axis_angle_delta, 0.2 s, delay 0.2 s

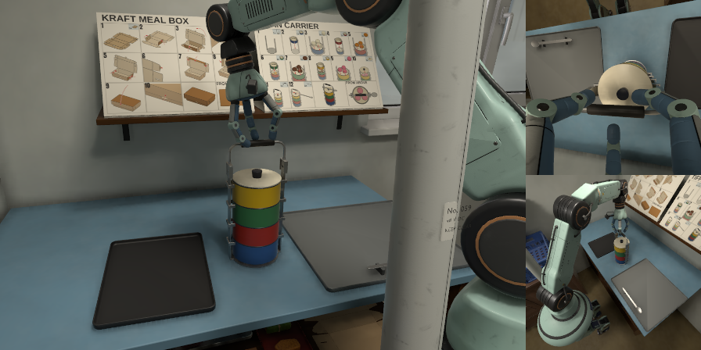R 484 180 324, -16 -23 -96, 56 78 -28, 52, tips 0 -34 146, 30 17 147, -29 17 146. Base. Camera -277 431 545, 88 -31 -37, -32 -95 3

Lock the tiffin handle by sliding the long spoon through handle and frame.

position: 0.0 0.0 2.8; rotation: -0.35 0.93 0.09 0.1; gripper: 5.2; thumb: 0.0 0.0 0.0; index: 0.0 0.0 0.0; middle: 0.0 0.0 0.0
base: 0.0 0.0 0.0
